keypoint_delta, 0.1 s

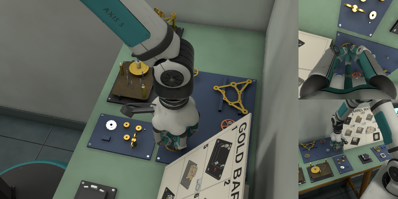R 17 670 415, 0 100 0, 79 0 61, 3, tips 0 -9 146, 9 -3 146, 6 8 146, -6 8 145, -9 -3 146. Base. Camera 711, -5 78 62, 100 6 0

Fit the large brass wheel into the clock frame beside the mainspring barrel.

R500498500504500503496500498t500504497i495502497m495494496r504496497l507502496 B500500500
